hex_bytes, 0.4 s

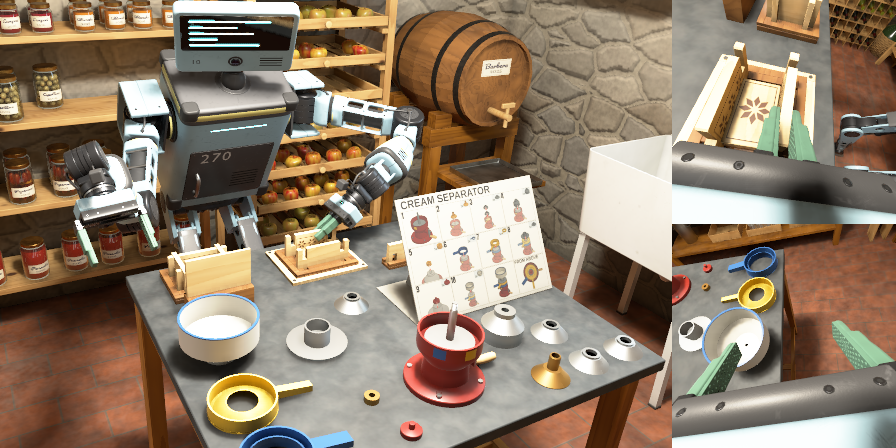R -386 644 1140, 47 65 -60, -79 0 -62, 110. L -11 830 1611, -71 58 -41, -48 3 87, 11. Base. Camera 892, 2 44 90, 100 -5 0

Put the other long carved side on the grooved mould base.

8008008008008008000097F47F281C7D07BC7C8FFF800800800
